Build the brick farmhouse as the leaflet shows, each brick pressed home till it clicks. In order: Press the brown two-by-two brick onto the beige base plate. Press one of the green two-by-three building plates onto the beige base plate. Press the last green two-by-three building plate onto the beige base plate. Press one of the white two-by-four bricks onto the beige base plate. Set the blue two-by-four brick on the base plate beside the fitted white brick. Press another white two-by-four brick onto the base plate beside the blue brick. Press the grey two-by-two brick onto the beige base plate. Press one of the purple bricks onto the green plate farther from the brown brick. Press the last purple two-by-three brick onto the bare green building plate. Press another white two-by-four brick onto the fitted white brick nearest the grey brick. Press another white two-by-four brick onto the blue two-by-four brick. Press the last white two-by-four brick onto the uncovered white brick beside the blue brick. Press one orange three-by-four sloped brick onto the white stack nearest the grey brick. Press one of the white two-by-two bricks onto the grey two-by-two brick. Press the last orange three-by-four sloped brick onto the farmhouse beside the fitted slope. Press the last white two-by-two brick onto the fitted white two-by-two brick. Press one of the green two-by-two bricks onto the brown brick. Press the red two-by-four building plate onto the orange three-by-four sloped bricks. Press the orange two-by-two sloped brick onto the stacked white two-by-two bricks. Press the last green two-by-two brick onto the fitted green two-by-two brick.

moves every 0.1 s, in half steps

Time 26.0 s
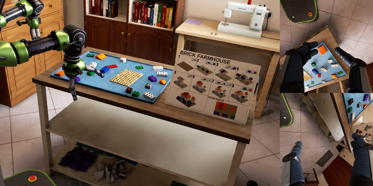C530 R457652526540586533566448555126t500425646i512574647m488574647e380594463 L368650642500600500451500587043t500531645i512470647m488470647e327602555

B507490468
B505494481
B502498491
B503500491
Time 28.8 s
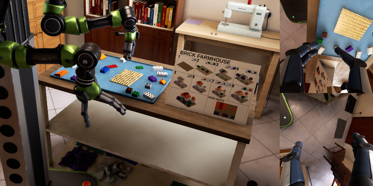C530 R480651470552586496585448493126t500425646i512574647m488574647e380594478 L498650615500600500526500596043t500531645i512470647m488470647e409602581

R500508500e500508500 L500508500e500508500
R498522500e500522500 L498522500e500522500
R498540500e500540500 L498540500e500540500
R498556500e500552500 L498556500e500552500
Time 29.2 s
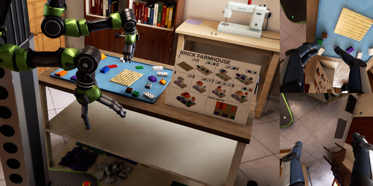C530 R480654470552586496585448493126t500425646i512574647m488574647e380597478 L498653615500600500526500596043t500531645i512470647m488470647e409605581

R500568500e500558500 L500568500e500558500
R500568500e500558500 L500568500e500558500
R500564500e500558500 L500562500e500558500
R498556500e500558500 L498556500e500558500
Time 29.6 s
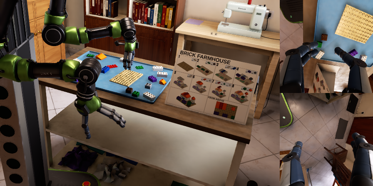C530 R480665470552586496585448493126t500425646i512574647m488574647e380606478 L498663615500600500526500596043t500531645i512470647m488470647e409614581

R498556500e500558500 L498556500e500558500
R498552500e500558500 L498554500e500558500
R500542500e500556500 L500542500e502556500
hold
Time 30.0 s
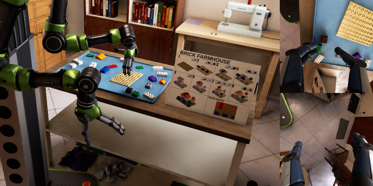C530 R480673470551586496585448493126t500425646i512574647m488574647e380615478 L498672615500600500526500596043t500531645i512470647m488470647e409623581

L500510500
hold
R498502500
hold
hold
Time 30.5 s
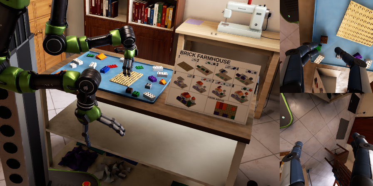C530 R480675470552586496585448493126t500425646i512574647m488574647e380617478 L498673615500600500526500596043t500531645i512470647m488470647e409626581

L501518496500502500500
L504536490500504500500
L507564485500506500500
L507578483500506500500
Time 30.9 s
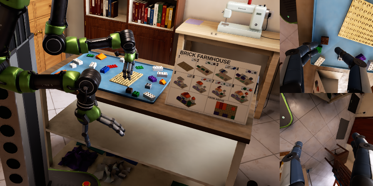C530 R480675470552586496585448493126t500425646i512574647m488574647e380617478 L499679614500600500528500596043t500531645i512470647m488470647e409625582

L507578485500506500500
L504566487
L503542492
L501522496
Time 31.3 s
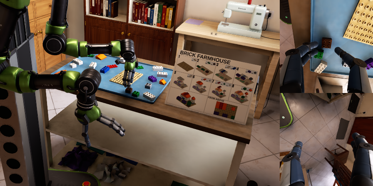C530 R480675470551586496585448493126t500425646i512574647m488574647e380617478 L500689612500600500531500595043t500531645i512470647m488470647e409626582

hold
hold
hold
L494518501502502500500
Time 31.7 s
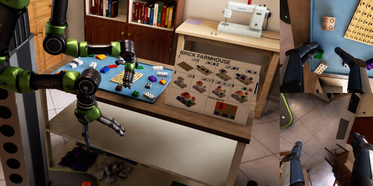C530 R480675470552586496585448493126t500425646i512574647m488574647e380617478 L500690612500600500531500595043t500531645i512470647m488470647e409626582

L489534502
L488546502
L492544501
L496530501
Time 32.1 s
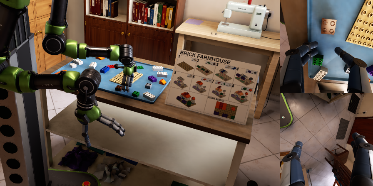C530 R480675470552586496585448493126t500425646i512574647m488574647e380617478 L498696612500600500531500595043t500531645i512470647m488470647e409626582

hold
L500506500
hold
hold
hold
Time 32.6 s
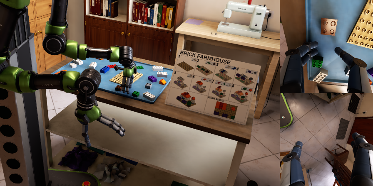C530 R480675470552586496585448493126t500425646i512574647m488574647e380617478 L498698612500600501531500595043t500531645i512470647m488470647e409626582

L498476500
L498454500
L498436500
L500436500
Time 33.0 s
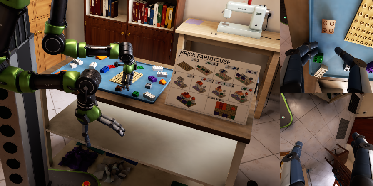C530 R480675470552586496585448493126t500425646i512574647m488574647e380617478 L498691612500600501531499595043t500531645i512470647m488470647e408625582

L500454500498500500500
hold
hold
hold
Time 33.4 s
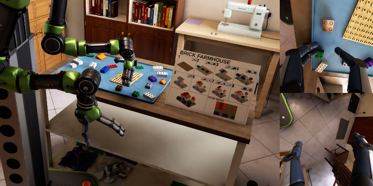C530 R480675470552586496585448493126t500425646i512574647m488574647e380617478 L498687612500600500531500595043t500531645i512470647m488470647e408625582

hold
R500498500
R500494500
R500486500e500486500 Le500486500
R498476500e500476500 Le502476500
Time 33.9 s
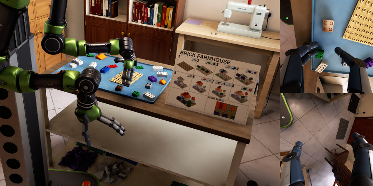C530 R480674470552586496585448493126t500425646i512574647m488574647e380617478 L498687612500600500531500595043t500531645i512470647m488470647e408625582

R498466500e500464500 Le504464501
R498460500e500458500 L500502500e504458501
R500454500e500452500 Le506454501
R500448500e500448500 Le508450501
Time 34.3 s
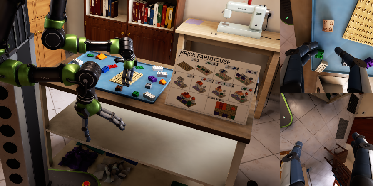C530 R480668470551586496585448493126t500425646i512574647m488574647e380611478 L498687612500600500531500595043t500531645i512470647m488470647e408619582

R500446500e500446500 Le508448501
R500444500e500444500 Le510446502
R498446500e500444500 Le510446502
R498448500e500446500 L498500500e510450502
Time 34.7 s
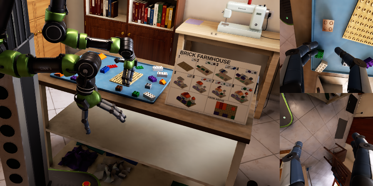C530 R480658470552586496585448493126t500425646i512574647m488574647e380602478 L498687612500600500531500595043t500531645i512470647m488470647e410611582

R498454500e500452500 Le510454502
R500460500e500460500 Le510462502
R500468500e500468500 L500498500e508470501
R500476500e500478500 L500496500e506478501
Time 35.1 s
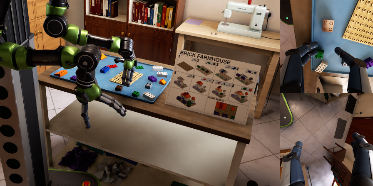C530 R480652470552586496585448493126t500425646i512574647m488574647e380595478 L498687612500600500531500595043t500531645i512470647m488470647e412604583

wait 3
L498500500
hold
hold
L485494504
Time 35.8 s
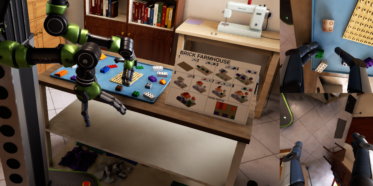C530 R480651470552586496585448493126t500425646i512574647m488574647e380594478 L498687612500600500531500595043t500531645i512470647m488470647e412603583

L468492509500502500500
L445496515
L430506521
L432518519
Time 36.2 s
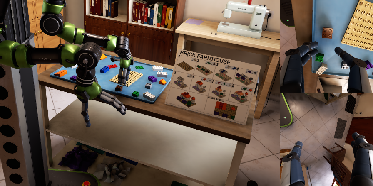C530 R480651470551586496585448493126t500425646i512574647m488574647e380594478 L492687614500600500532500595043t500531645i512470647m488470647e407601580

L447522515
L470518509
L485510504
hold
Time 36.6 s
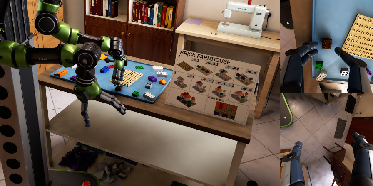C530 R480651470552586496585448493126t500425646i512574647m488574647e380594478 L485689616500600500532500595043t500531645i512470647m488470647e403600578

hold
hold
L498520500502498500500
L498538502
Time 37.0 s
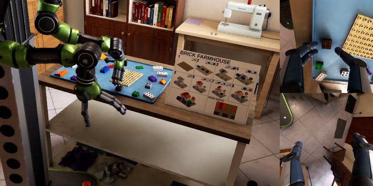C530 R480651470552586496585448493126t500425646i512574647m488574647e380594478 L485690616500600500532500595043t500531645i512470647m488470647e403600578

L500548502
L500544502
L500530500
hold
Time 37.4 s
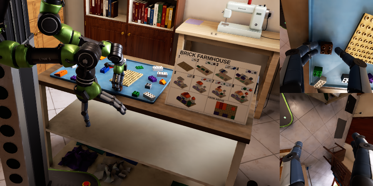C530 R480651470552586496585448493126t500425646i512574647m488574647e380594478 L485697617500600500531500595043t500531645i512470647m488470647e406601579

hold
hold
hold
Lt500496500i500505500m500505500
hold
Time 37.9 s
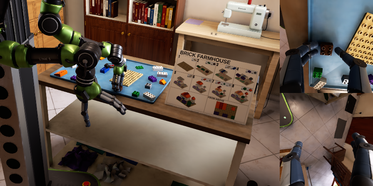C530 R480651470552586496585448493126t500425646i512574647m488574647e380594478 L485698616500600501531500595043t500531645i512470647m488470647e406601579

Lt500496500i500505500m500505500
Lt500496500i500505500m500505500
Lt500496500i500505500m500505500
Lt500496500i500505500m500505500
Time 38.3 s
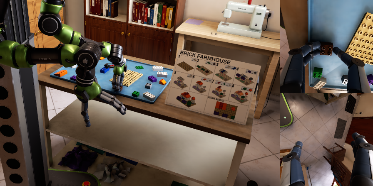C530 R480651470552586496585448493126t500425646i512574647m488574647e380594478 L485698616500600501531500595031t500525645i512477647m488477647e406601579

Lt500496500i500505500m500505500
Lt500495499i500504499m500504499
Lt500484494i500512496m500512496
Lt500473488i500521492m500521492
L501490506t500471486i500523490m500523490
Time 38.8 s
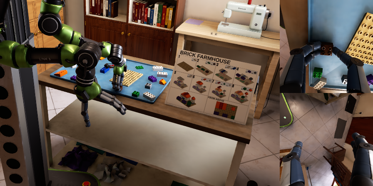C530 R480651470552586496585448493126t500425646i512574647m488574647e380594478 L485698616500600501531500595026t500522644i512479647m488479647e406601579

L506474515t500472487i500524490m500524490
L512462538
L521462570498504500500
L520468601498508502500
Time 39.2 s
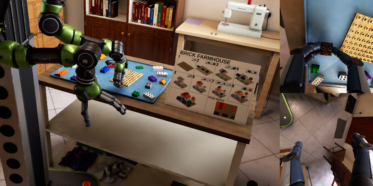C530 R480651470552586496585448493126t500425646i512574647m488574647e380594478 L486693621500600500532500595025t500521644i512479647m488479647e407601577

L509474619496514501500
L481482616496520501500
L443492598496522501500
L424500568498522502500
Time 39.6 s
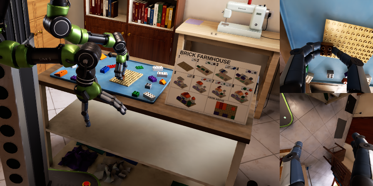C530 R480651470551586496585448493126t500425646i512574647m488574647e380594478 L487690637499600497539503592025t500521644i512479647m488479647e416603575

L425510538
L442512517502510500500
L464512506
L480508501
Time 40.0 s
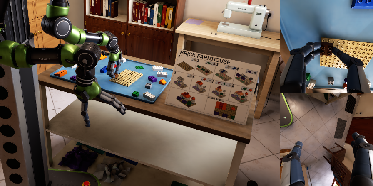C530 R480651470552586496585448493126t500425646i512574647m488574647e380594478 L476692644499600496546504589025t500521644i512479647m488479647e416602570

L492504501500502502500
hold
hold
hold
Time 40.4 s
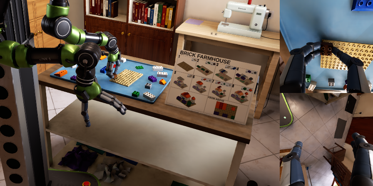C530 R480651470552586495585448493126t500425646i512574647m488574647e380594478 L475692644498600496547504588025t500521644i512479647m488479647e416602570

hold
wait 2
L498508498
L498518498
L497520495
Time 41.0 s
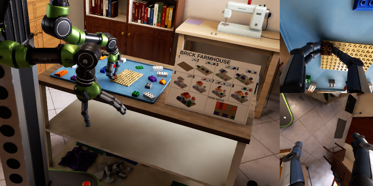C530 R480651470552586496585448493126t500425646i512574647m488574647e380594478 L474694643498600496547504588025t500521644i512479647m488479647e416602570

L497516495
L494510499
L494506501
L499504506
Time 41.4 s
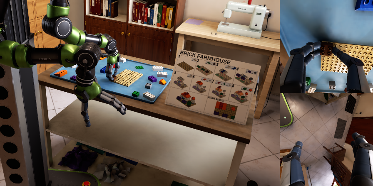C530 R480651470552586496585448493126t500425646i512574647m488574647e380594478 L474695643498600496547504588025t500521644i512479646m488479646e416602570

L505504505t500474488i500525489m500525489
L508504501
L507504495
L503502492
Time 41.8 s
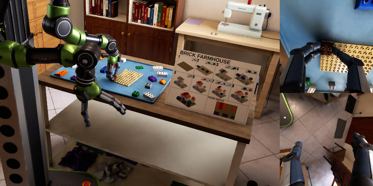C530 R480651470552586496585448493126t500425646i512574647m488574647e380594478 L475696643498600496547504588025t500522644i512480646m488479646e417602571

L499502492
L496500497498498500500
L493502503
L495502503
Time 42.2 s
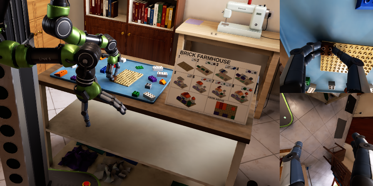C530 R480651470552586495585448493126t500425646i512574647m488574647e380594478 L474696643498600496546505588025t500522644i512480646m488480646e417602571

L498504502500500500500
L500510500
L500516500
L498522500
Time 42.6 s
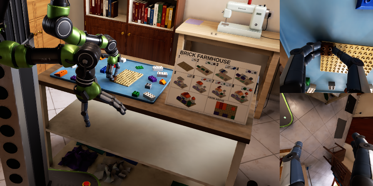C530 R480651470552586496585448493126t500425646i512574647m488574647e380594478 L474696643498600496546504588025t500522644i512480646m488480646e417602571

L498526500
L498522500
Lt500473488i500524491m500524491
hold
